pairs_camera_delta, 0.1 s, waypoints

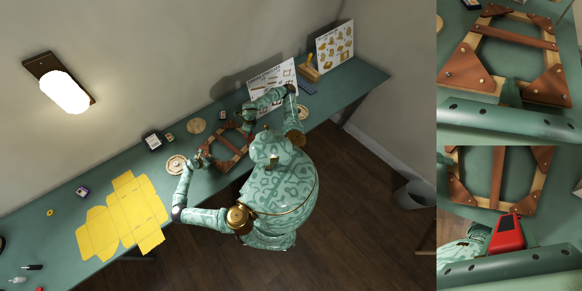R 182 -80 1209, 8 50 86, 35 -82 45, 42. L -48 87 1336, 58 -18 79, 72 58 -39, 0. Base. Camera 1999, -9 -51 -86

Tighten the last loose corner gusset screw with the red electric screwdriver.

R: position x=+53 y=-51 z=+22 rotation rx=+0.1 ry=+0.3 rz=-0.2 grip=-10 | L: position x=+0 y=+2 z=+3 rotation rx=-0.4 ry=-0.1 rz=+0.0 | base forward=+0 left=+1 turn_left=+0.0
